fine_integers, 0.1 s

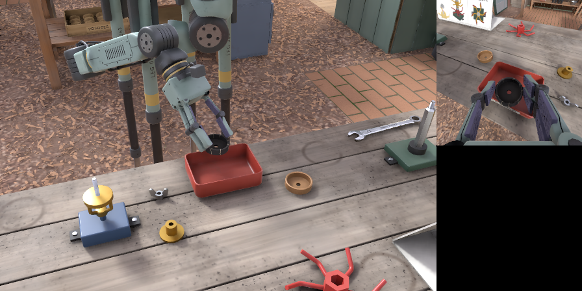R 581 -206 89, 76 11 -64, 15 -99 0, 54. Camera 1230 -616 648, -67 43 -61, 54 84 0
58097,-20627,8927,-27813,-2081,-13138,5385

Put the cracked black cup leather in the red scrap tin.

58942,-20582,8679,-27818,-2077,-13133,5185
